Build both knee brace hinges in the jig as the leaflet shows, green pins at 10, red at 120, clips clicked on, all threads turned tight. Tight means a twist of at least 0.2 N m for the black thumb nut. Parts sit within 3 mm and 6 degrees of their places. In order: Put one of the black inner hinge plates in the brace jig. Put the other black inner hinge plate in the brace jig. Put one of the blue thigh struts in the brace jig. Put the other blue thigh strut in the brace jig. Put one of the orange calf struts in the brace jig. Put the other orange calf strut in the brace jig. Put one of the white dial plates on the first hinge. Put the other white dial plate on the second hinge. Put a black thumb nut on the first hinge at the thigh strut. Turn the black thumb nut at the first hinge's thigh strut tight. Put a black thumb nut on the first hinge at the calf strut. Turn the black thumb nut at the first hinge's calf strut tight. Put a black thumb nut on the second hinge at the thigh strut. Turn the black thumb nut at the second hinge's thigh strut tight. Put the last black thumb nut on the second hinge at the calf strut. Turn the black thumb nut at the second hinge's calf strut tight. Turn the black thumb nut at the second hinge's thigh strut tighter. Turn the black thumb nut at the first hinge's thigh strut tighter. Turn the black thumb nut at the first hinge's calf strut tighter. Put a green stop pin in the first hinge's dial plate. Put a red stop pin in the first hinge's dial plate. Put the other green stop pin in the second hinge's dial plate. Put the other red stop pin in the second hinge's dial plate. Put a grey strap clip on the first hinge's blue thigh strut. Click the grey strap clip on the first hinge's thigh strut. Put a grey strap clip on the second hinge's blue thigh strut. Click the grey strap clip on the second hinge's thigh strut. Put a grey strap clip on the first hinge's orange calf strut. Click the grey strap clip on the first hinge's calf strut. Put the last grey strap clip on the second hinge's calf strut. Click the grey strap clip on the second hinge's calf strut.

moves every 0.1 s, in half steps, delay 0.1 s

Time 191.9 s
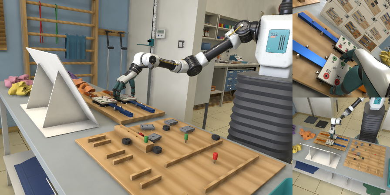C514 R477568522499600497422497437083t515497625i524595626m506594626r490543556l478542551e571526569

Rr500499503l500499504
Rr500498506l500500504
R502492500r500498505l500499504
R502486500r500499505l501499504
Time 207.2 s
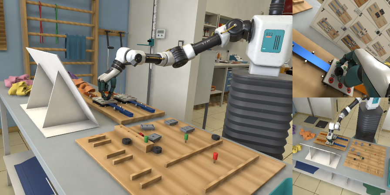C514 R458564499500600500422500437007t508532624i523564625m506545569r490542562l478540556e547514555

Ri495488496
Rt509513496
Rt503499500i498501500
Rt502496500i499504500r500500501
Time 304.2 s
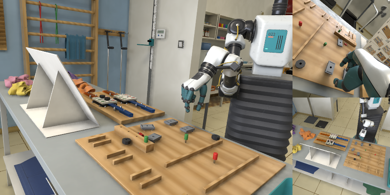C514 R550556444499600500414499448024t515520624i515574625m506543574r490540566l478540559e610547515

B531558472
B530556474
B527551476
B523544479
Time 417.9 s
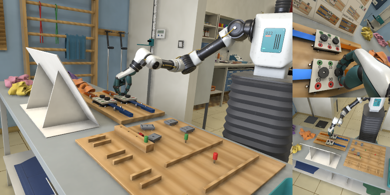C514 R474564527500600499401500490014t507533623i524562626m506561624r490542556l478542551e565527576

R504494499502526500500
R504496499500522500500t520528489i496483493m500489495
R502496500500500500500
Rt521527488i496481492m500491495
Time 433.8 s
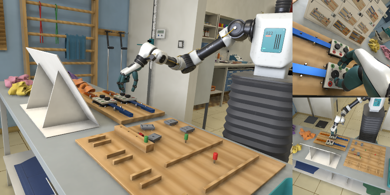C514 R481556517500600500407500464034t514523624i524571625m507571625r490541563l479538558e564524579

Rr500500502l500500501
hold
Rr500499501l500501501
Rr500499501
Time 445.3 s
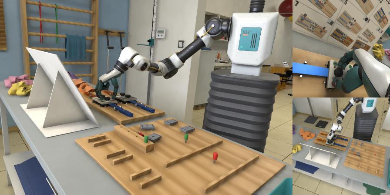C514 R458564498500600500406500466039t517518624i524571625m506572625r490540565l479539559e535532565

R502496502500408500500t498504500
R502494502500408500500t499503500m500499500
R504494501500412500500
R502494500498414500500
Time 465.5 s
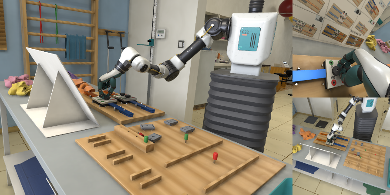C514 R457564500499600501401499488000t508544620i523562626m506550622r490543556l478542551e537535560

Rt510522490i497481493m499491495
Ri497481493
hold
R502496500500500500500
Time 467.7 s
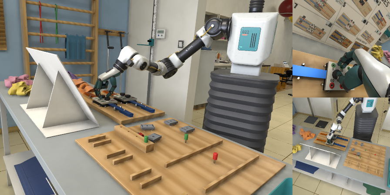C514 R457563498498600499406498465020t516538618i524572626m505573626r490541564l479539559e535531565

R513510506501408496500t501469506
R505508505500410500500t500491502m500499500
R500498500498414500500t499509500m500499500
R500496500498416500500t499513499
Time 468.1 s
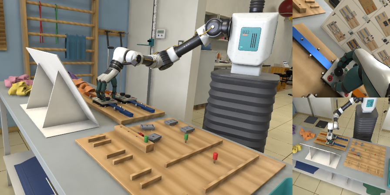C514 R458565499500600501448500414044t516512625i524571626m506572626r490541566l479539559e528520575

R502496500500416500500t499510499m500499500
R502496502500416500500
R504496499500420498500
R504494499498444500500
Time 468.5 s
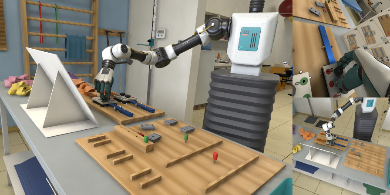C514 R458565499500600500496500400034t515522624i524571626m506571626r490541566l479539559e524517568

R506494501500478500500
hold
hold
hold
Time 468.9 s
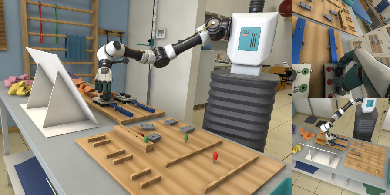C514 R458564499500600500512500401034t515522624i524571626m506571626r490541566l479539559e522516561

hold
hold
Rt500504500i500494500m500494500
hold
Rt500504500i500494500m500494500
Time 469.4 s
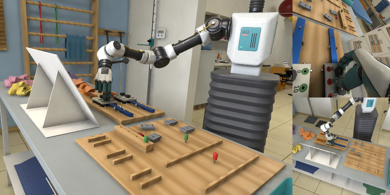C514 R458564499500600500512500401029t515524624i524568626m506568626r490541566l479539559e522516561

Rt500504500i500499500m500494500
Rt500504500m500499499
Rt500505500
Rt500505500
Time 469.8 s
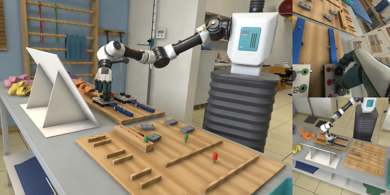C514 R458564499500600500512500401023t515528625i524566626m506565626r490541566l479539559e522516561

Rt500509498i499492498m500492498l500500499
Rt502519493i498486496m500486495r500500497l501500498
Rt503528488i497482494m499482493l501500497
R502496502500510500500t503528488r500500497
R503494504500530500500t502529488i497483494m500483493r500500497l501500497
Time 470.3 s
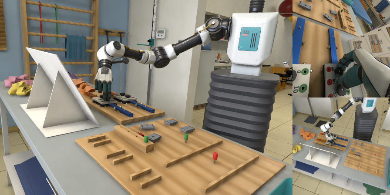C514 R458564499500600500512500401017t516531624i524564625m505563625r490541563l479539557e522517561

R503494504500548500500
R502494502500556502500m500485493r500500497l500500498
R502496502500558502500t505528488r500500497l500500498
R502496502500558502500
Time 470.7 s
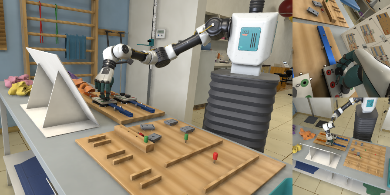C514 R458564499500600501480501402016t511532624i525562625m506563626r491540560l479539554e524517570

R500494502498556502500t510528488m500483492r499501498l500501498
R498494502498558502500
R496494503500552502500t515528489i496487495m500482492r500501498l500501499
R498494502500540500500t517528489r500501499l500501499
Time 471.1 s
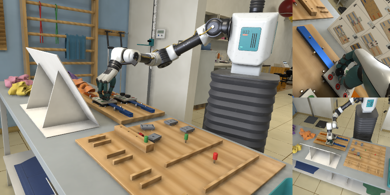C514 R458564499500600500442500419014t506533623i525562625m506563625r490541557l479540552e528520577

R502494502500528500500
R503494504502522502500t518528488i497485494r500501499l500501499
R504494501502520502500
R504494499500520500500t517528488i496482493m499490495r500501499l500501500
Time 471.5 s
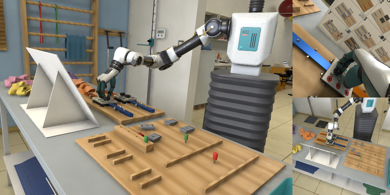C514 R458564499499600500429500429012t509534623i525564625m506558624r490542556l478541551e530522576

R504494499500528500500
R504494501500540500500
R509494494500544500500t515526488i498480493m500497499
R509494492500536500500t514524489i498480493m500498499
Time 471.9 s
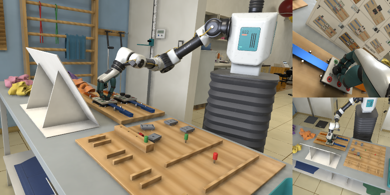C514 R457565501500600500417500445005t512537623i523565626m505549620r490543556l478542551e531525574

R508494490500526500500
R507494493500520500500t516522490i496479492
R507494493500520500500
R507494493500518500500
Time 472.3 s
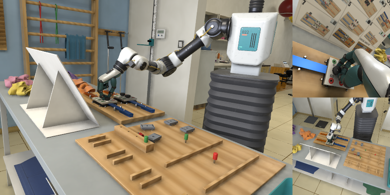C514 R457564500499600501408500461004t510538622i524565626m505549619r490543556l478542551e534530570

R506494491498526498500t518522489i496478492
R506494491498540498500t508525490i497480494m500497500
R506494491498542500500
R508494488500524500500
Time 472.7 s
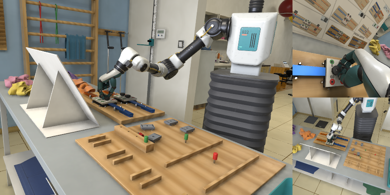C514 R457564501500600500402500481000t510541621i523563626m505549620r490543556l478542551e536533565

Rt509523490i497479493m500494498
R506496489
Rt509524489m500492496
R502496500500500500500
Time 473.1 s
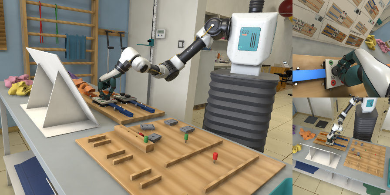C514 R457564501499600501401499488000t509541622i524562626m505550622r490543556l478542551e537535560

hold
Ri496480492m501492496
Rt508524489
R502496500500500500500m500491496
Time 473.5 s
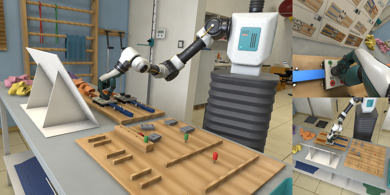C514 R457564501499600501401499489000t510541622i524560626m507550622r490543556l478542551e537534561

Rt508525489i497481493
Rt507525488i497481493
Rt507524488
hold
R509498492498490498500t506520490i497485494m498494497r500500501
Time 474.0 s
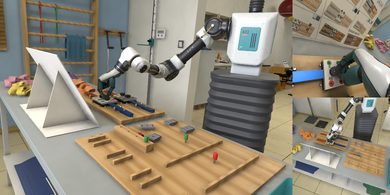C514 R456564502498600502401498490000t512542622i524557626m507551623r490543556l478542551e537534561

R513498483497478496500t505504496i498497497m499505500r500499504l500499501
R515498481497472496500t504485501i499509500m500518503r500498508l500499504
R513496483498474498500t504478502i500512500m500520504r500499506l501498505
R512496486498480498500t506477503i500511499m500516502
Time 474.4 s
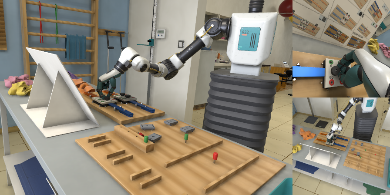C514 R457564501499600501403499477012t510536621i524564626m506562625r490541562l478541554e536533564

Rt506485501i500507499r500500502l500500502
R502498500502474500500t501497501i500502500m500502500r500500502l500500502
R498498502502440500500t499502501
R501498504500414500500t499504500i500498500m500499500r500499501l500500502
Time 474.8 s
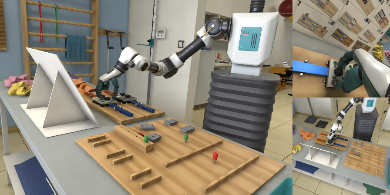C514 R458564499499600501408500462040t516518624i524572625m506573626r490541565l478540557e535532566

R502496502498408498500t499503500r500499501
R504494501498410498500
R502494498498414500500t499502500m500499499
R502494498500416500500l501499501
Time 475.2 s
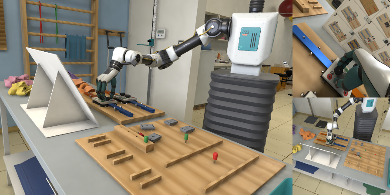C514 R458564500500600501446501416035t515522624i524571625m506572626r490540566l478540559e528520576

R502496500500416500500t500501500
R502494500500416498500
R504496499498426498500
R505494495498456498500
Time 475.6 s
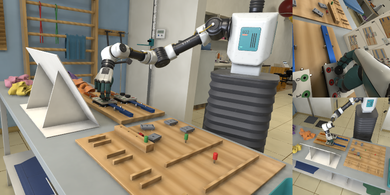C514 R458564499500600500505500400033t515523624i524571625m506571625r490540566l479539560e523517564

R504496497
hold
hold
hold
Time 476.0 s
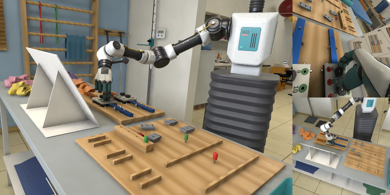C514 R458564499500600500512500401033t515523624i524571625m506571625r490540566l479539560e522516561

hold
R506496499
R508496499500500502500t500504500i500496500m500496500
hold
R504494501t500504500i500496500m500496500
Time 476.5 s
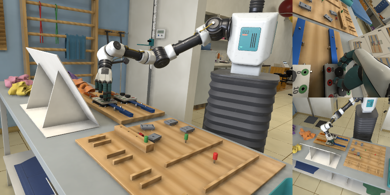C514 R458564499500600500512500401029t515525624i524569625m506569625r490540566l479539560e522517561

Rt500504500i500496500m500496500
Rt500504500i500496500m500496500
Rt500504500i500496500m500496500
Rt500499500i500495500m500501500
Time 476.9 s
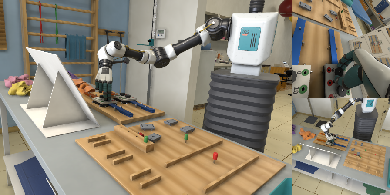C514 R458564499500600500512500401021t515528625i524563626m506565625r490540566l479539560e522517561

Rt500506498i499497499m500497499
Rt502518494i498493497m500492496r500500498l500500498
Rt502523493i498491497m500489496r500500497
R502496502500502500500t502521493l501500497
R504496499500516500500i499490497r500500497
R504496499500530500500r500500497l501501497
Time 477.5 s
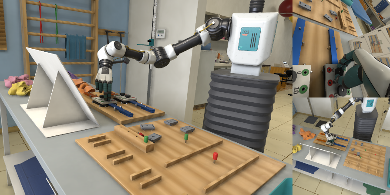C514 R458564499500600500511500401018t516531624i524563625m507564625r490540563l479539557e522517562

R502496502500540500500r500500497
R502496502500542500500t503521493i498491497m499489496r500500497l500500498
R502496500500542502500t505524491i498490496m498486494r500500497l500500498
R502496500500542502500t507527489i497489496m498484493l500500498
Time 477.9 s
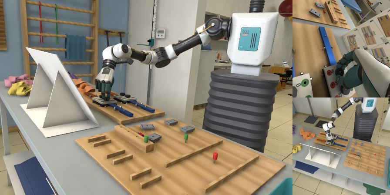C514 R459564499500600500485500401017t511531624i524561625m507565625r491540559l479540554e524517569

R502496500498544500500t509528489i497489496r499501498l500501498
R502496500498544500500t510528489
R500494500500542502500t512528489l500501499
R500496500502542502500t514528489m500484493r500501499l500501499
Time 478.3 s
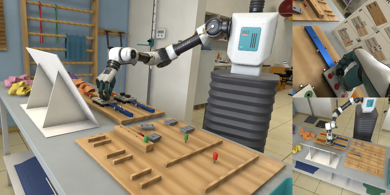C514 R459564499500600500457500410015t507532623i524560624m505565625r490541557l479541552e526518576

R498496500500544500500t516528489
R498496500500544500500
R498496502500544500500t518528488r500502499
R498496502502542502500
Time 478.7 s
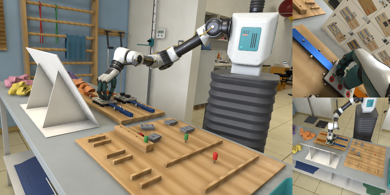C514 R459564498500600500434500425015t507532623i524559624m506565625r490541556l478541551e529521576

R498496502502530502500t519529488m500483492
hold
Rt521529488i497490496
hold
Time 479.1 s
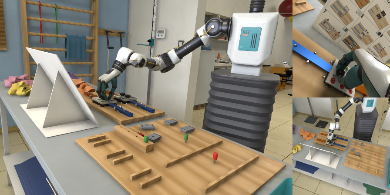C514 R459564498499600500423500436015t507532623i524559624m507565625r490543556l478542551e531525574

hold
R502496500500500500500t521529487m498482492
hold
hold
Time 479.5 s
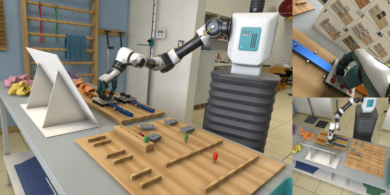C514 R459564498499600500424499435016t508532623i524559624m505565625r490543556l478542551e531525574

hold
R502496500500500500500
Rt496524490i498489496m501483493
R505500505t491509497m501489496
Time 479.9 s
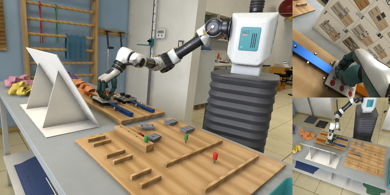C514 R459564497499600499424499435000t529550616i522556623m504558623r490543556l478542551e531525574

Rm501490496
Rt492509496m501489496
Rt492509495i498489496m500488495
hold
Rt494507495i498490497m499488495
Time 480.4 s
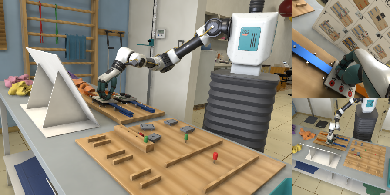C514 R459564497499600499424498435000t527551617i522557624m506558624r490543556l478542551e531525574

R503500508504492497500t494497499i500497499m500495497r500499502l500499501
R502500510504482499500t491481505i501509502m501506501r500499504l501499503
R502500510502476500500t490471507i502516503m501513502r500498508l501498507
R502500512502480500500t489470507i502516503m501514503r500499505
